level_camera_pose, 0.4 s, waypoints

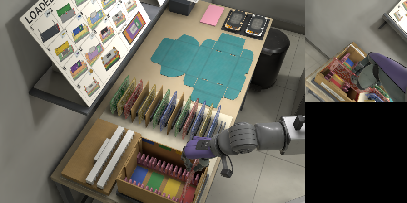R 120 994 553, -1 100 0, -94 -1 34, 4, tips 15 40 122, 23 59 122, 7 58 123, -8 29 64, -17 31 57. Base. Camera 1205, 0 77 63, 100 0 0
R530749388499600500406499534004t500500500i500500500m500500500r500500500l500500500 B500500500

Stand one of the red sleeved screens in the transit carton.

R530764388499600500406499534000t501511496i499496499m499493497l501500501
